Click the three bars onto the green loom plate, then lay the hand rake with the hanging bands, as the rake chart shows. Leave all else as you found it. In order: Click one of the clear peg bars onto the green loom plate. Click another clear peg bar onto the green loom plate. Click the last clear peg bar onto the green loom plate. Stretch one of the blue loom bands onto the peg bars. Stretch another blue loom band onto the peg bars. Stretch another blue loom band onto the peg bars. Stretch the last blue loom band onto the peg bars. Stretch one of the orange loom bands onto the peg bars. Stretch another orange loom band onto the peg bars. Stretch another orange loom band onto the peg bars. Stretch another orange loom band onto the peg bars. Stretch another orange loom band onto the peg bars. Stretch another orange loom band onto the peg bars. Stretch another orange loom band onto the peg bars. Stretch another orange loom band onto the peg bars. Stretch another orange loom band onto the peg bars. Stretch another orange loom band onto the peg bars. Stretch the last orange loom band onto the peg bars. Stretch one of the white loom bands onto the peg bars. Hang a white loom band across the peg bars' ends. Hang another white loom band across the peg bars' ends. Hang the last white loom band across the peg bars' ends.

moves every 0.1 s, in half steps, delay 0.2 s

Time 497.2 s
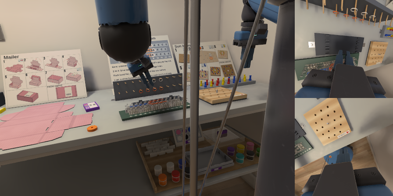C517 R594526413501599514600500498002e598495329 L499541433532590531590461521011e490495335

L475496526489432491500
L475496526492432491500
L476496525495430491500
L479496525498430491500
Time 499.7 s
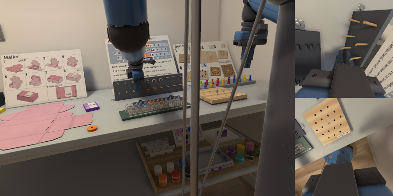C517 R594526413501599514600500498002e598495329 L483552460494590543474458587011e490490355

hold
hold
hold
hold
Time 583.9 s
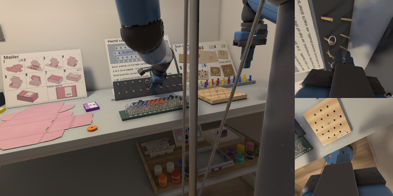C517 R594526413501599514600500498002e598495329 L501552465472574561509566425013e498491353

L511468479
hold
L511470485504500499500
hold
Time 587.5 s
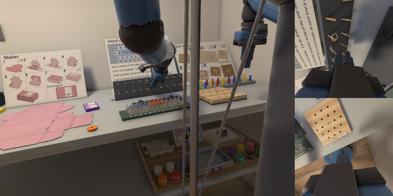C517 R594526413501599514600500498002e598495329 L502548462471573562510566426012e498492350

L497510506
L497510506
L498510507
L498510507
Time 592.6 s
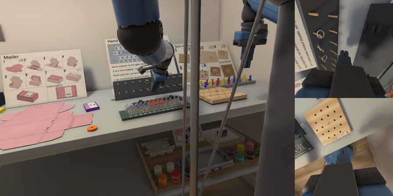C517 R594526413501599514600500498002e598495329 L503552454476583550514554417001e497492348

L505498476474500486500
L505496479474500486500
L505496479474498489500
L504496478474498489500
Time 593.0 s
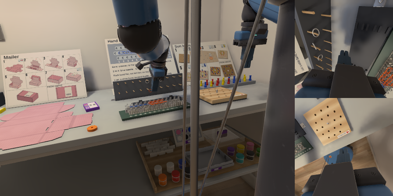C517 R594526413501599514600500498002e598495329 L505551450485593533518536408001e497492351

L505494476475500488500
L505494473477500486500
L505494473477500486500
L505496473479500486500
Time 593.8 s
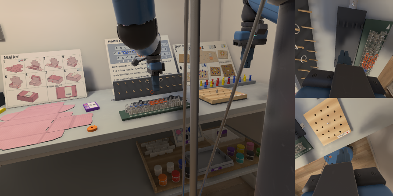C517 R594526413501599514600500498002e598495329 L507549439503600502521501402001e495489359

L505494471502500490500
L507496472502500490500
L507496472503500489500
L507494472503500489500
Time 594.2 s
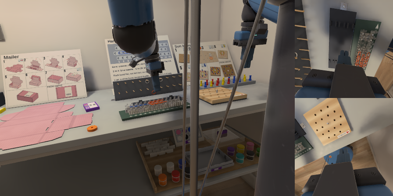C517 R594526413501599514600500498002e598495329 L508548432511599503521500402001e494492352

L505494471502500490500
L507494472502498490500
L505496473503494492500
L504496478504480496500
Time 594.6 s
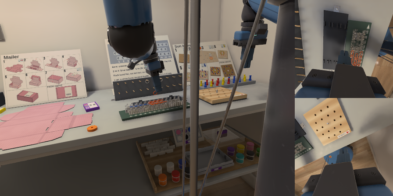C517 R594526413501599514600500498002e598495329 L509547426519598505521501402001e492493344

L504498483506466500500
L502498490507454505500
L500498494508442506500
L499498496513436505500
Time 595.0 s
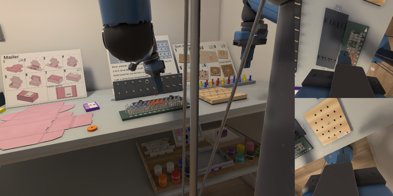C517 R594526413501599514600500498002e598495329 L510546422520597513540504408001e492495336

L497498494515436502500
L496496493516436499500
L496496493519438497500
L496496493521438494500
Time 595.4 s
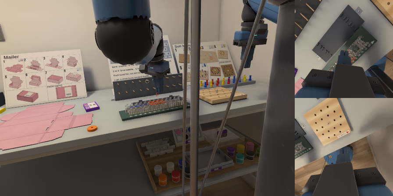C517 R594526413501599514600500498002e598495329 L510546420507596529578513438001e491495326

L495496488523436492500
L495496486524438491500
L496496484526442487500
L497498481525448485500
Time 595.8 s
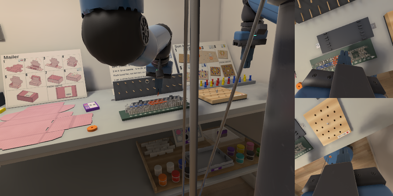C517 R594526413501599514600500498002e598495330 L509545420494589545597515483001e488495318

L496496484523454487500
L496500487520464490500
L498506489513478493500
L498510491507488496500
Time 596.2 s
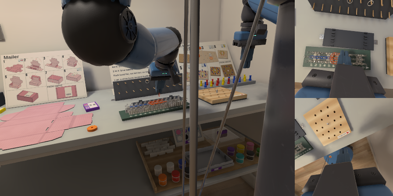C517 R594526413501599514600500498002e598495330 L508544417484581556597504522001e484494311

L499512493
L500508497
hold
hold
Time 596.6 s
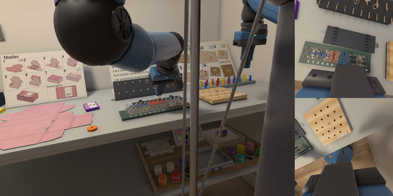C517 R594526413501599514600500498002e598495330 L508546416481579558595501530001e483493310

hold
hold
hold
hold
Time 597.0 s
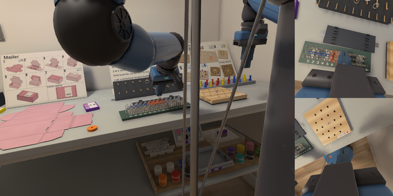C517 R594526412501599514600500498002e598495329 L508546416481579559596501530001e483493310

L497498500
hold
L500500500
hold
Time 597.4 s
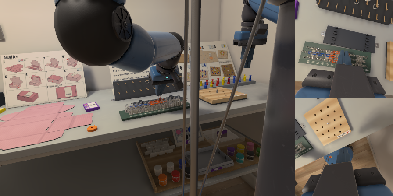C517 R594526413501599514600500498002e598495329 L508546416481579559596500530001e483494310

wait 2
L499506499501500499500
L497512500503500500500
L499514499503500500500
L500518497
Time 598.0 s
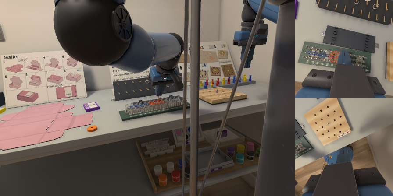C517 R594526413501599514600500498002e598495329 L508547416482579559596500530001e483493310

L502522496
L504524496
L509526498
L514526498494500500500
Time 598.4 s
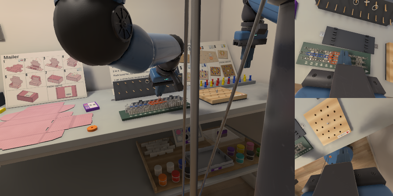C517 R594526413501599514600500498002e598495329 L508547417482577561596499530001e483493310

L510506502494500500500
L511500506496500498500
L512500508496500498500
L512500508494500497496
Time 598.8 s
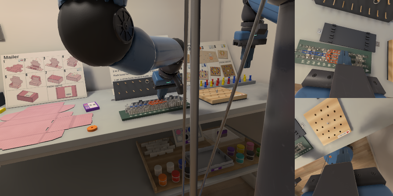C517 R594526412501599514600500498002e598495329 L510550416482579559596500529001e483494312

L512500508493500495500
L508498506490500495500
L504500504486500494509
L504500504485498495500
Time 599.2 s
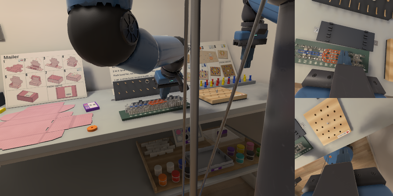C517 R594526413501599514600500498002e598495329 L513551418483582555596500529001e485494315

L504500504485500495490
L505500506486500494500
L504500504486500494500
L507500505485500495500
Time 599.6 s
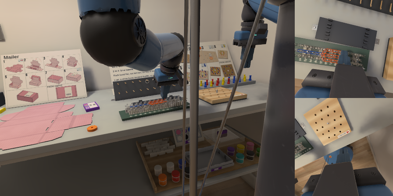C517 R594526413501599514600500498002e598495329 L513551418486588545596501529000e488495319

L506502503485500495500
L503502503483500494500
L503502503485500492500
L501502501485500495500
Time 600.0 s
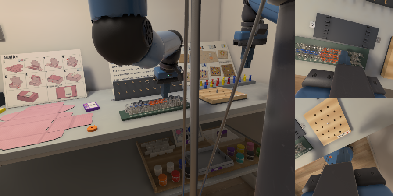C517 R594526413501599514600500498002e598495329 L514551419489593534596500530000e490495324

L503502503485500495500
L503502503485500495500
L504502502485500495500
L504500502485500495500
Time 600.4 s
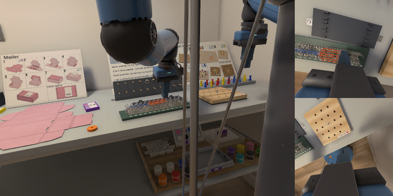C517 R594526413501599514600500498002e598495329 L515552419493597522596500529000e492495330

L503502503486500494500
L503502503486500494500
L504502502485500495500
L504500502486500497500
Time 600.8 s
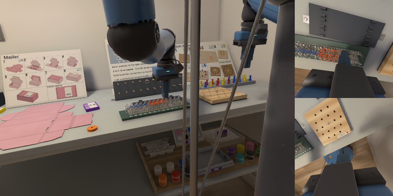C517 R594526413501599514600500498002e598495329 L515552419497599511596500529000e494495336

L506502500489500497500
L506502497492500497500
L505502493
L505502490
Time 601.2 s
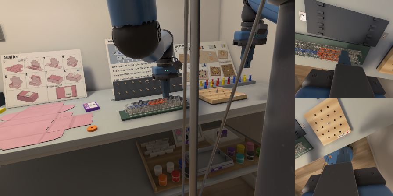C517 R594526413501599514600500498002e598495329 L516553420500600501596500529000e495494342

L506502489500510500500
L506500492500522500500
L506500495500532500500
L506500497500542500500
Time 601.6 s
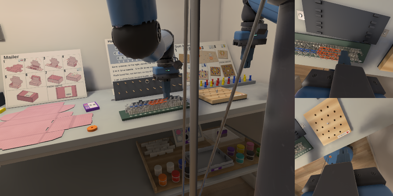C517 R594526413501599514600500498002e598495329 L517553418500600500597500524000e495494341

L506500497499554499500
L509500498499566499500
L509500498500570500500
L510500496500570500500
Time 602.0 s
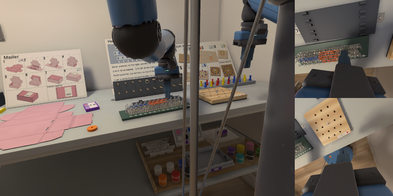C517 R594526413501599514600500498002e598495329 L518553418500600500599500488000e495494341

L509500495500572500500
L507500493500572500500
L507500493500570500500
L506500492499570499500
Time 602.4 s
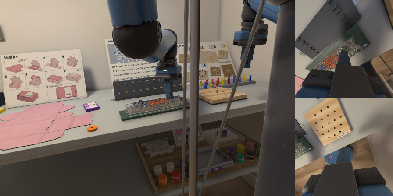C517 R594526413501599514600500498002e598495329 L519553417500600500582500443000e496494341

L503500492499570499500
L503500492500570500500
L503500492500570500500
L502500490500568500500
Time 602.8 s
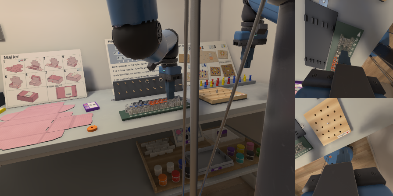C517 R594526413501599514600500498002e598495329 L520553415500600500535500406000e495494340

L500500492500556497500
L499500493499540493500
L499500496498522486500
L499500499497508481500
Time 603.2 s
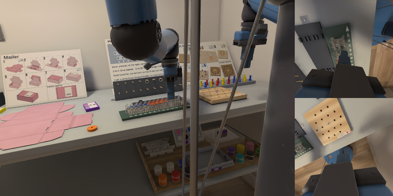C517 R594526413501599514600500498002e598495329 L521553414501600500489500401000e495494338

L500500500497504481500
L500500500497502481500
L499498499495502480500
L499500499495502480500
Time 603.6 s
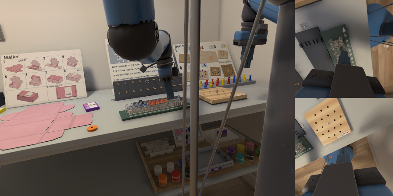C517 R594526413501599514600500498002e598495329 L521552413515599497481500402000e494495337

L500500500497500481500
L500498500497500481500
L500498500497502481500
L500500500497502481500
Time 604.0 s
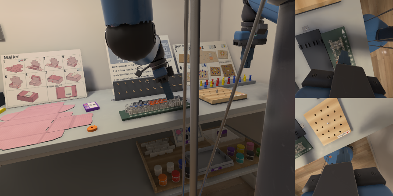C517 R594526413501599514600500498002e598495329 L520552413530595493480499402000e493495338

L500500500497502481500
L500498500497502481500
L499500496499502487500
L499500493499500493500
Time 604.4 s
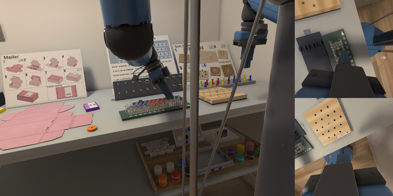C517 R594526413501599514600500498002e598495329 L520552413543590490478500402000e492494339

L498500491
L499500490
hold
hold
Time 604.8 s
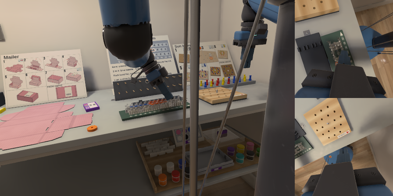C517 R594526413501599514600500498002e598495329 L520552412547587489478500402000e491494339

hold
L501500499500500500510
L500500500500500500507
hold
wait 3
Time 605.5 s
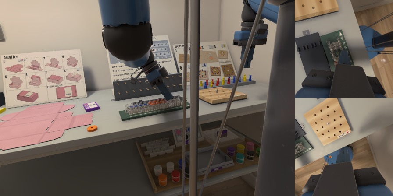C517 R594526413501599514600500498002e598495329 L520552412547587489478500402000e491494338

hold
L503498503
L503498506
hold
hold
